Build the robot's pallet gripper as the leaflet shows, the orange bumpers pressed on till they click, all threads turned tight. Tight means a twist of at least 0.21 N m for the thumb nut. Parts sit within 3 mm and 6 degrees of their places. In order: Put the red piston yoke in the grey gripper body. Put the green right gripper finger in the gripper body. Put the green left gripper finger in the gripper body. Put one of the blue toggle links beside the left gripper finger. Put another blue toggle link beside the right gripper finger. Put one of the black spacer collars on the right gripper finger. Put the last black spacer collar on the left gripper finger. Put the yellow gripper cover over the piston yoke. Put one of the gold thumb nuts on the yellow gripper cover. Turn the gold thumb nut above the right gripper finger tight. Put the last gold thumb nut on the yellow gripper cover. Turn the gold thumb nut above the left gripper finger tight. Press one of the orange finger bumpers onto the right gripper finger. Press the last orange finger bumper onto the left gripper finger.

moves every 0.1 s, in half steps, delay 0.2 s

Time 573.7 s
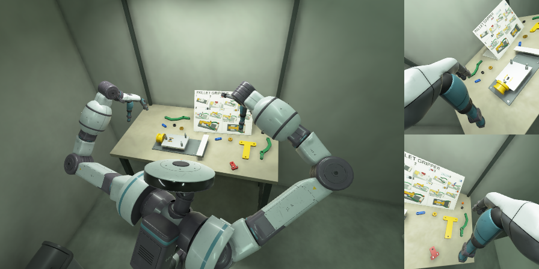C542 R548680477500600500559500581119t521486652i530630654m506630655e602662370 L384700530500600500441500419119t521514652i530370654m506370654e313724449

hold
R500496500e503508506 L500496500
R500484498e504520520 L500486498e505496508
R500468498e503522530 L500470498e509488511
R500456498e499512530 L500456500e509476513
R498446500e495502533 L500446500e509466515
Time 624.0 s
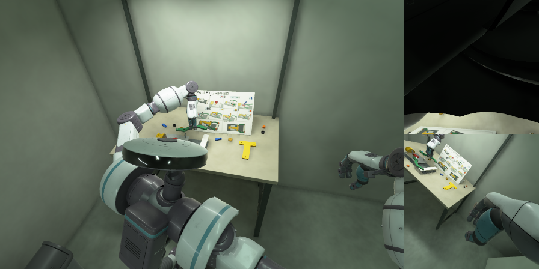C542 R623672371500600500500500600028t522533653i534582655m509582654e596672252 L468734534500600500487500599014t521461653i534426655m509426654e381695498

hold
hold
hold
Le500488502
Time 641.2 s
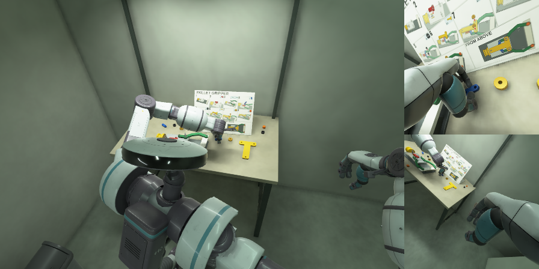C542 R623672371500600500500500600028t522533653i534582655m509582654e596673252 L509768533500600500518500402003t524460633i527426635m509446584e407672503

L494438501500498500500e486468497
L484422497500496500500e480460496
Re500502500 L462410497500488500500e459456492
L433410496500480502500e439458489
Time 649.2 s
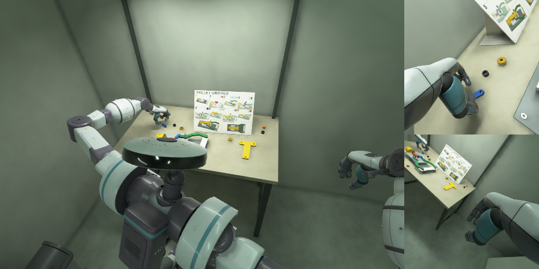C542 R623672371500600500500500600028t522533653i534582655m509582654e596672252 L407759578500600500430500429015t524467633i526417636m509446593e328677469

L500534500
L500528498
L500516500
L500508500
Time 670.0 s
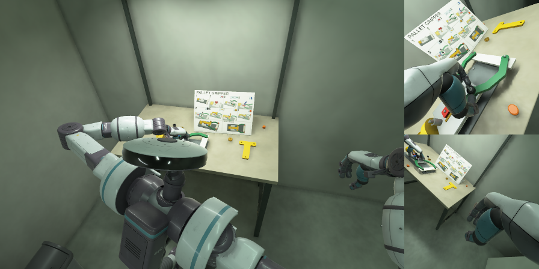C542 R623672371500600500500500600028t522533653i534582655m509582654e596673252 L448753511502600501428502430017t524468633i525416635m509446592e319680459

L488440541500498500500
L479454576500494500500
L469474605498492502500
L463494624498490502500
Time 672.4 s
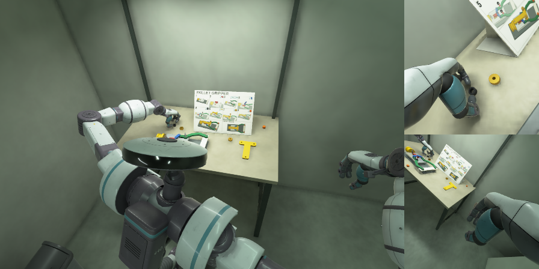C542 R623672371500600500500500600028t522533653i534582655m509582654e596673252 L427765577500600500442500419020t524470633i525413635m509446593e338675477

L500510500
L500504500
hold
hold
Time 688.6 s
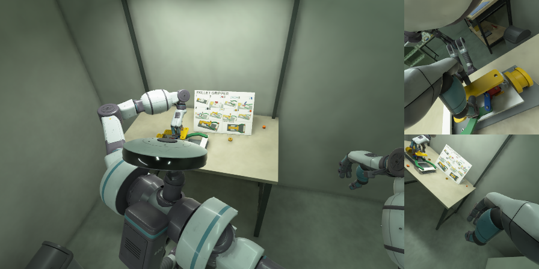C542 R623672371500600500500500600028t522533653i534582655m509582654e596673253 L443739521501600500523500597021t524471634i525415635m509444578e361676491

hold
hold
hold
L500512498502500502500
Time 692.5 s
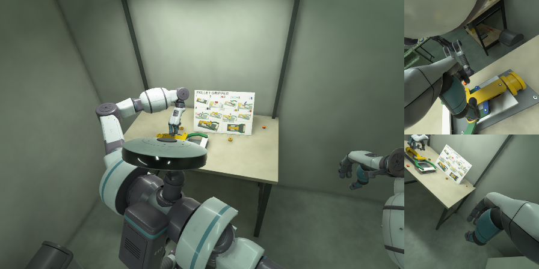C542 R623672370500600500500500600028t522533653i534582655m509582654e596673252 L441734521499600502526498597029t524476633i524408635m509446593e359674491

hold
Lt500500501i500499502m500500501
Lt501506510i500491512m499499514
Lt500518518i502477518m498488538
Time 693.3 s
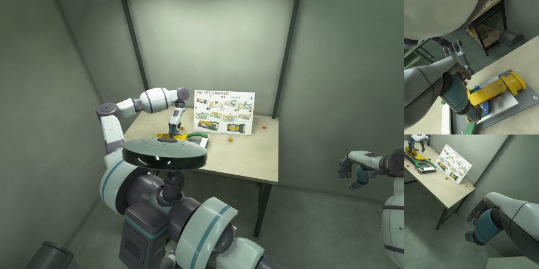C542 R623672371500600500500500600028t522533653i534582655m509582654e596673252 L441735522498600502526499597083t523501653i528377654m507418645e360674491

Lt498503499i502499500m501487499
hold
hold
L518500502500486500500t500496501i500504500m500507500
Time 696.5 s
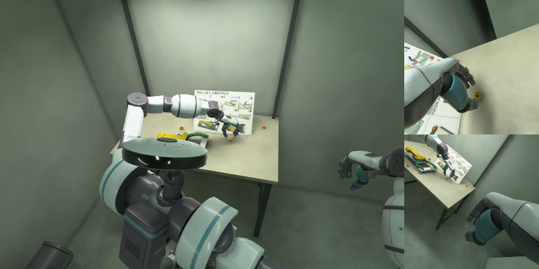C542 R623672371500600500500500600028t522533653i534582655m509582654e596673252 L531751529500600500403500476041t522473653i534411655m509411654e398667502

L500542500
L500534500
L500524500
L500514500
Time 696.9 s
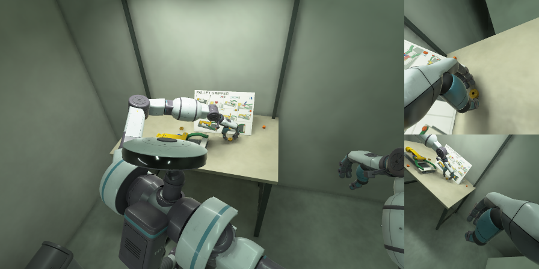C542 R623672371500600500500500600028t522533653i534582655m509582654e596673252 L531759529500600500403500476041t522473653i534411655m509411654e399671502

L500508500
hold
L500504500
hold
Lt500501500
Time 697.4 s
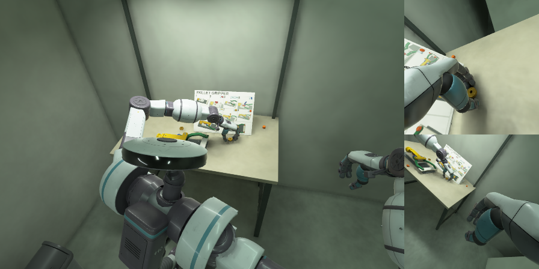C542 R623672371500600500500500600028t522533653i534582655m509582654e596673252 L531762529500600500403500476041t522473653i534411655m509411654e399673502

hold
Lt500496500i500504500m500503500
Lt500495500i500505500m500504500
Li500505500m500504500
Lt500495500i500505500m500504500
L500504500t500495500i500505500m500504500
Lt500495500i500505500m500504500
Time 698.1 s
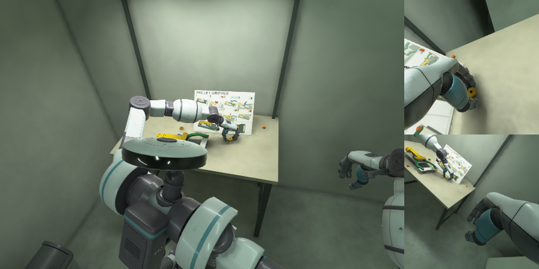C542 R623672371500600500500500600028t522533653i534582655m509582654e596673252 L531762529500600500403500476035t522470653i533415655m509414654e400673502

Lt500494500i500505500m500504500
Lt500494500i500505500m500504500
Lt500494500i500506500m500504501
Lt500497499i500501500m499500500
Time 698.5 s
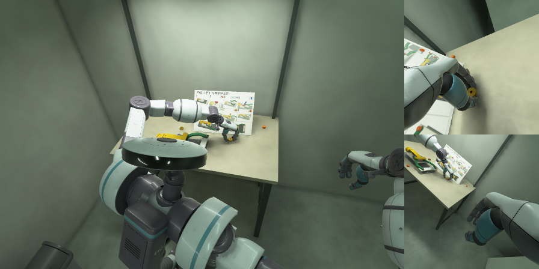C542 R623672371500600500500500600028t522533653i534582655m509582654e596673252 L531762529500600500403500476026t522467654i534421655m509419654e400673502

Lt500491498i499503499m500502499
Lt501485496i499505498m500504497
Lt501482495i499507497m500507497
hold
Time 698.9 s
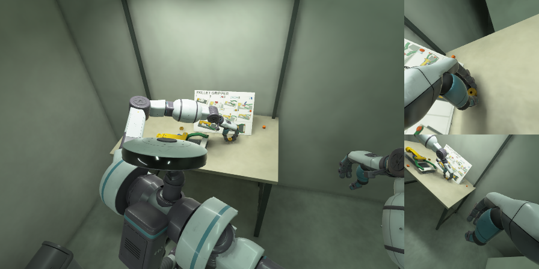C542 R623672371500600500500500600028t522533653i534582655m509582654e596673252 L531762529500600500403500476022t521465654i534424655m509421654e400673502

Li499508498m500508498
hold
hold
hold
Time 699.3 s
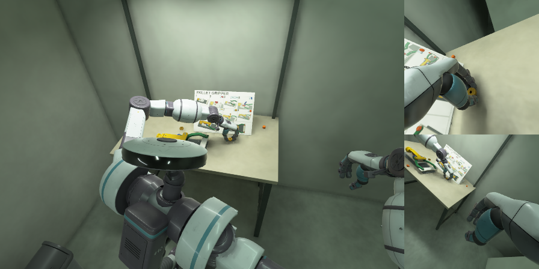C542 R623672371500600500500500600028t522533653i534582655m509582654e596673252 L531762529500600500403500476020t521463653i534424655m509421654e400673502

L500486500
L496466498e494476499
L478448496500498500500t502486497i498506498m499507497e469470495
L451444488500494500500t502489497i499505498m499506497e441468489
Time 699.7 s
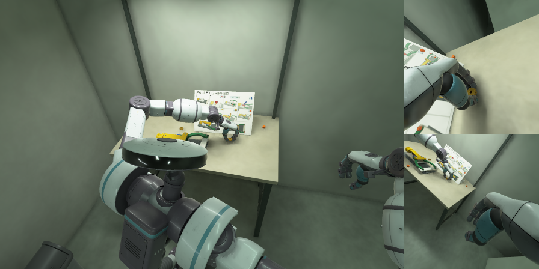C542 R623672371500600500500500600028t522533653i534582655m509582654e596673252 L531761529500600500403500476020t521463653i534425655m509421655e399673502

L418446481500492500500t502487497i499506498m499507497e410472482
L395450475500490500500t502485496i499507498m500507497
L379454473500490500500t501484495m500508497
L375456471498488500500
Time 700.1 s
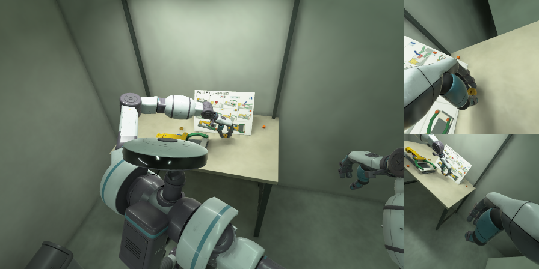C542 R623672371499600500500500600028t522533653i534582655m509582654e596673252 L519750526500600501404500472020t522464653i534424655m509421654e389667500

Re500502500 L373460469498488502500t501484496i498508497e371498447
L373462469498488502500e376500441
L371466469498488502500
L371468469498488502500
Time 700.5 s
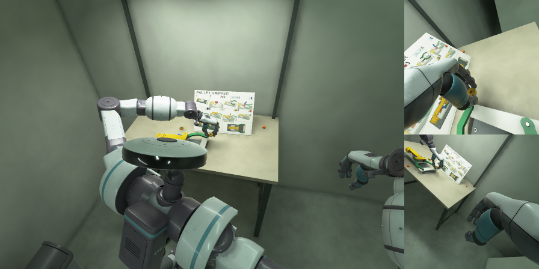C542 R623672371500600500500500600028t522533653i534582655m509582654e596673252 L494741520501600501407501464020t522463653i534425654m509421654e363666492

L371474469498488502500
L375478471498488502500
L385486474498488502500
L402492477498490502500
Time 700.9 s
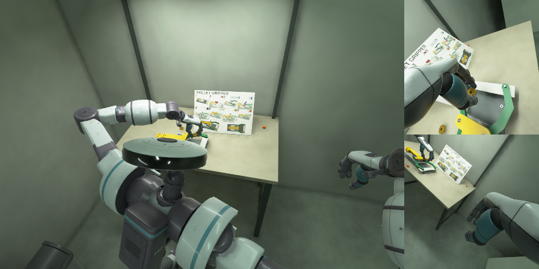C542 R623672371499600500500500600028t522533653i534582655m509582654e596673252 L469736514501600501410501456020t522464653i533425654m509421654e338670477

L426506482498494502500
L449516488498496502500
L471516494
hold
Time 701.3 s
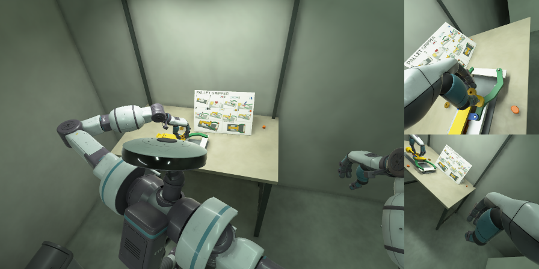C542 R623672370500600500500500600028t522533653i534582655m509582654e596673252 L451735510500600501413501451020t522464653i533425654m509421654e321677461

L500500500500500500500
hold
hold
L502508498
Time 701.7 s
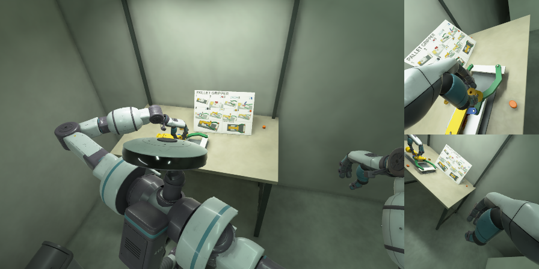C542 R623672371500600500500500600028t522533653i534582655m509582654e596673252 L448736509500600500413500450020t522464653i533425654m509421654e318679458

L504514496
L504514496
L502508500
L500506500
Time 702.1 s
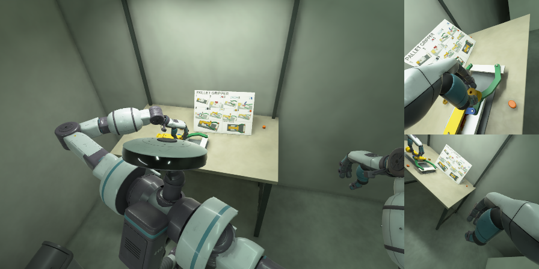C542 R623672371500600500500500600028t522533653i534582655m509582654e596673252 L449738509500600500413500450020t522464653i533425654m509421654e318679458

L500506500
L500508500
L500508500
L500508500
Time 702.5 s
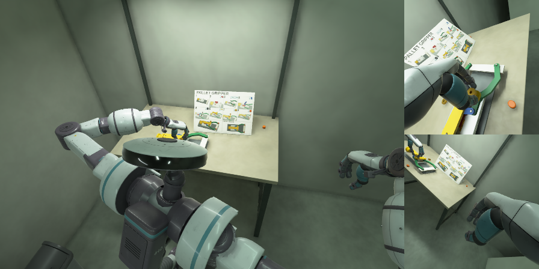C542 R623672371500600500500500600028t522533653i534582655m509582654e596673252 L449740509500600500413500450020t522464653i533425654m509421654e319679458

L500508500
hold
Li499506498
hold
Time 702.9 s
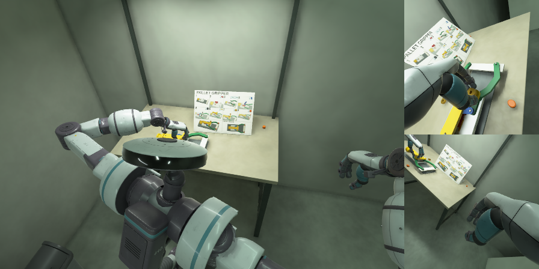C542 R623672371500600500500500600028t522533653i534582655m509582654e596673252 L449741509500600501413500450020t521464653i533425654m509421654e319679458

hold
L500502500500522500500
L500502500500544500500
L500502500500562500500
L498502498498568500500
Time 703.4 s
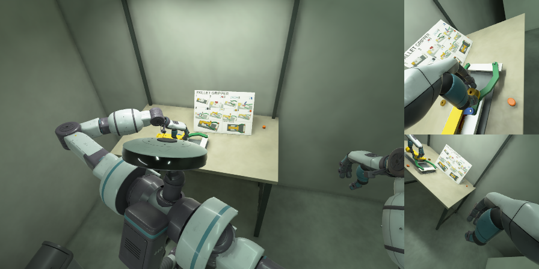C542 R623672371500600500500500600028t522533653i534582655m509582654e596673252 L449741509500600501409500458020t521464653i533425654m509421654e319679458

L498502498498574500500
L498502498498576502500
L498502498498562500500
L500502500498534500500
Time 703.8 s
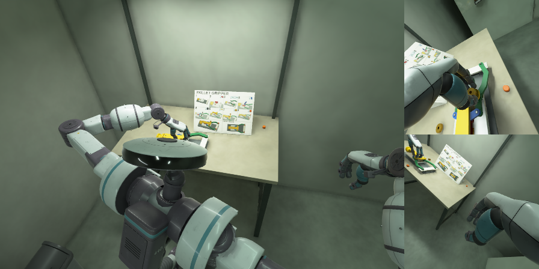C542 R623672371500600500500500600028t522533653i534582655m509582654e596673252 L448741508500600501400500504020t522463653i533425654m509421654e322678462

hold
hold
L500502498
Lt500488497i499505499m500506498
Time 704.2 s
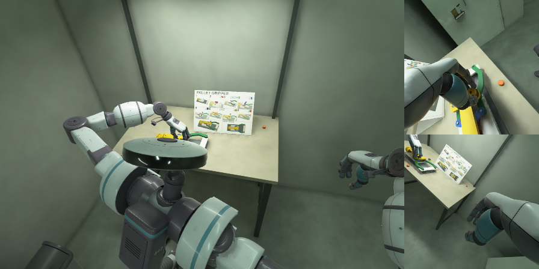C542 R623672371500600500500500600028t522533653i534582655m509582654e596673252 L448741509501600501403500526020t522463653i533425654m509421654e326676466

Lt500496499i500502499m500502499
Lt500501500i500499500m500499500
hold
Li500499500m500499500
Lt500501500i500499500m500499500
Lt500503500i500497500m500497500
Lt500506500i500493500m500494500
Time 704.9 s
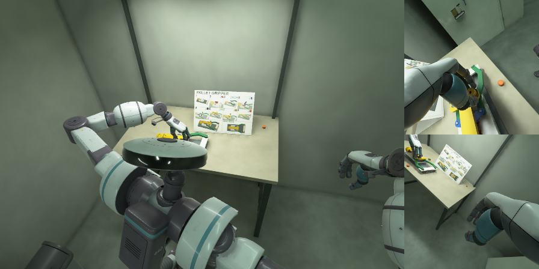C542 R623672371500600500500500600028t522533653i534582655m509582654e596673252 L448741508500600500403500526023t521465654i534423654m509419654e326676466

Lt500504499i500493500
Lm500498500
Lt500499500m500501500
hold
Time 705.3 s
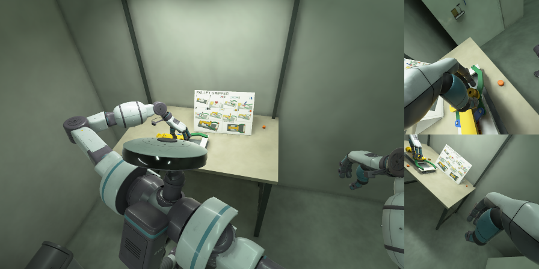C542 R623672371500600500500500600028t522533653i534582655m509582654e596673252 L448741508500600500403500525034t521470653i534416654m509414654e326676466

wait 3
L516500480
L527500467
L522500482
L507500511
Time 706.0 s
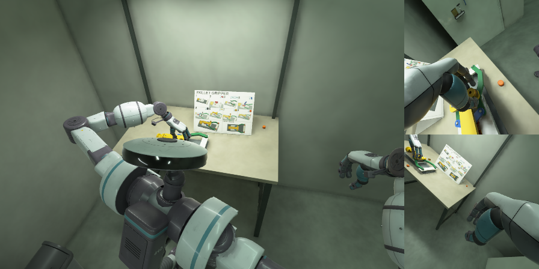C542 R623672371500600500500500600028t522533653i534582655m509582654e596673252 L449741507500600500403500525033t521469653i534415654m509415654e326676467

L503500530t499494499
L505502534
L517502535t495492498
L525502530t494490498
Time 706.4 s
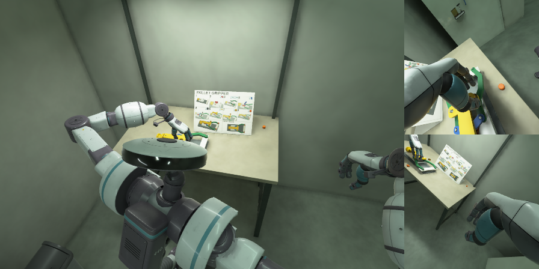C542 R623672370500600500500500600028t522533653i534582655m509582654e596673252 L451741507500600500403500525038t526474654i534415654m509415654e327676468

L505500534t495488497
L477500536t499488498
L454498530t501495499
L451498514500500500500t502503501
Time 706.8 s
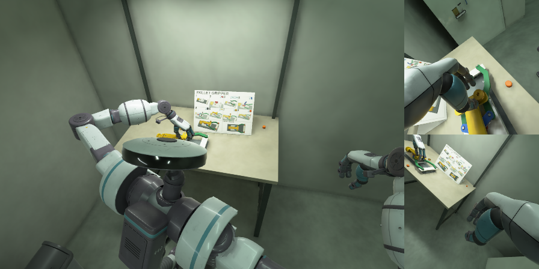C542 R623672371500600500500500600028t522533653i534582655m509582654e596673252 L454741513500600500403500526033t519469653i534415654m509415654e331675472

L471500493t502505501
L492502477i500501500
L497504462i501506500
L488502455i501508499
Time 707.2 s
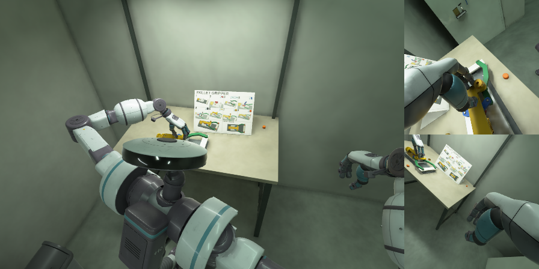C542 R623672371500600500500500600028t522533653i534582655m509582654e596673252 L446741517501600500403501525034t521467652i533409655m509415654e328676468

L484502453i501510499
L484500457i500510498
L479502462i499507499
L477502466i499499500m501509498
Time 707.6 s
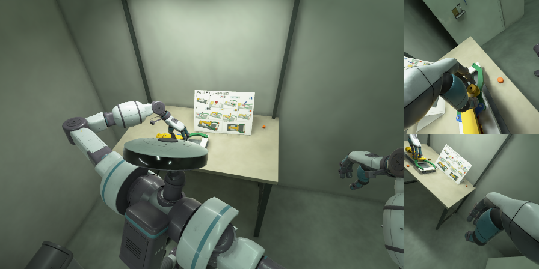C542 R623672371499600500500500600028t522533653i534582655m509582654e596673252 L446741509500600501403500525036t521469653i534413655m508410655e324677465

L498502474i500497501m500511498
L527500484m500510498
L550500500i500498500m500506498
L556502515m500499500
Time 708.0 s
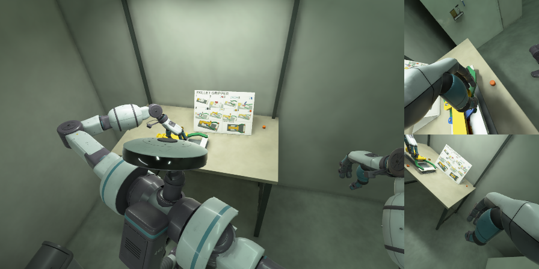C542 R623672371500600500500500600028t522533653i534582655m509582654e596673252 L442741502500600500403500525033t521469653i534417654m510414655e320678460

L536502525m500496501
L511500529
L499498532t497498500e509492511
L503500536t493497500e514488517
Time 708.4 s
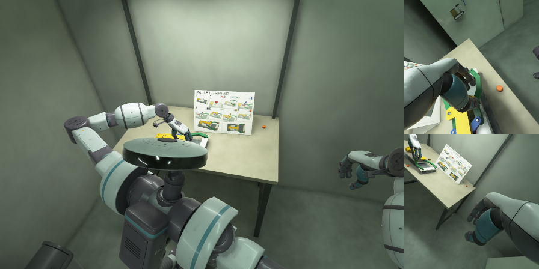C542 R623672371500600500500500600028t522533653i534582655m509582654e596673252 L452741504499600500403499526035t524471653i534415654m509417654e327677468

L517502535t492496500
L525502532t492493499
L505500534t495491498
L477498534t498490498
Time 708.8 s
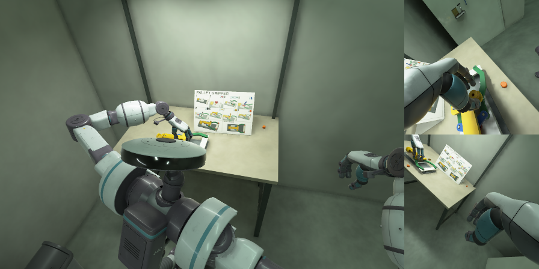C542 R623672371500600500500500600028t522533653i534582655m509582654e596673252 L452741510500600500403500525040t523476654i534415654m509415655e329675470

L452498526t501497500
L451498514t503501501
L469502495t503503501
L492502477
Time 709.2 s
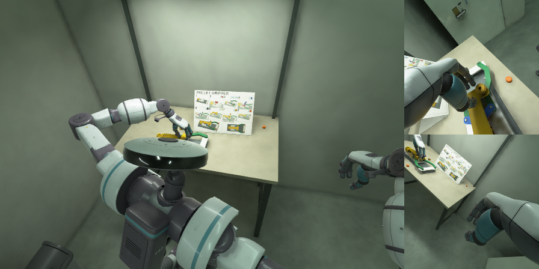C542 R624672371499600500500500600028t522533653i534582655m509582654e596673252 L450741517500600500403500526031t518466652i534415654m509415655e330675470

L497502462i500507499
L490502455t501501500i501509499
L484500455i501510499
L484500457i500510499
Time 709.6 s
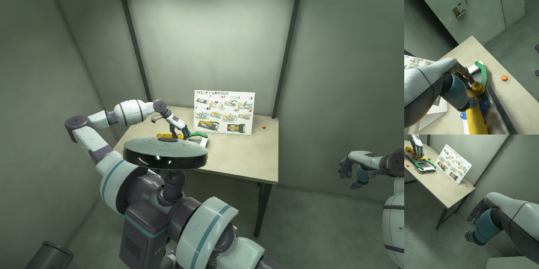C542 R624672371499600500500500600028t522533653i534582655m509582654e596673252 L447741514500600500403500525036t521469653i533409655m509415655e326676467

L479502462i499507499m500505499
L477502466i499500500m500509498
L498502474i500497500m500510497
L526502482i500496500m499510497
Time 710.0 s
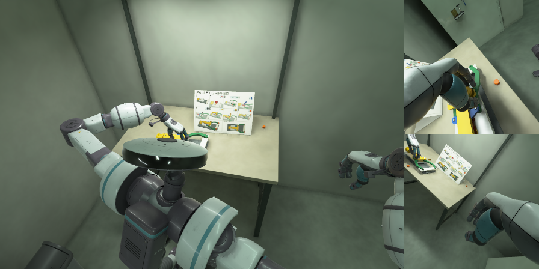C542 R623672371499600500500500600028t522533653i534582655m509582654e596673252 L444741505500600501403500525036t521469653i534419654m509407656e322678462

L550502500m499507498
L556500515m500499500
L537498527m500497501
L510500527m500496501
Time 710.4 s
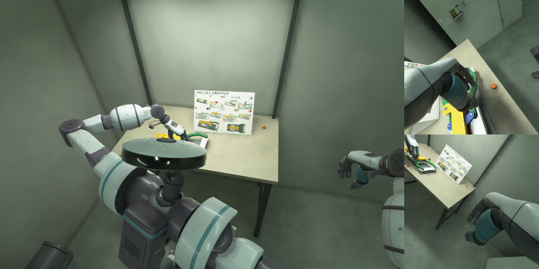C542 R623671371500600500500500600028t522533653i534582655m509582654e596673252 L447741502500600500403500525032t521469653i534416654m509418653e323677464

L496500518m500498501
L497500510t493496499
Lt492496499
Lt492495499
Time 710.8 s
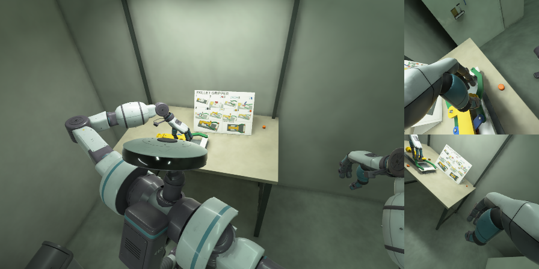C542 R623672370500600500500500600028t522533653i534582655m509582654e596673252 L451741506500600500403500525036t527472654i533415654m509415654e327677468

Lt491495498
Lt491493498
hold
Lt493491498
